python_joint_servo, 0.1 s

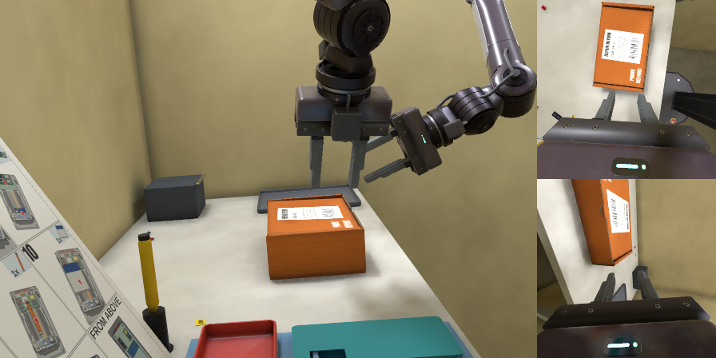R joints -24 51 -69 94 71 0 -43, 262 -277 115, 92 0 -38, 38 1 92, 40. L joints 70 23 -117 103 -35 -25 68, 343 -39 144, 10 -37 -92, -100 -4 -9, 40. Torso joints 943. Base. Camera 417 639 278, 2 -98 -19, -100 0 -8
right.servo_j([-0.427, 0.885, -1.210, 1.637, 1.236, 0.006, -0.754])
right.gripper.move(0.040)
left.servo_j([1.217, 0.403, -2.035, 1.801, -0.607, -0.428, 1.190])
left.gripper.move(0.040)
torso.move(0.943)
base.move(0.000, 0.000, 0.000)

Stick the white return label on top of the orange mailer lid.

right.servo_j([-0.441, 0.952, -1.198, 1.657, 1.239, 0.004, -0.709])
left.servo_j([1.246, 0.490, -2.059, 1.861, -0.588, -0.413, 1.156])
torso.move(0.944)
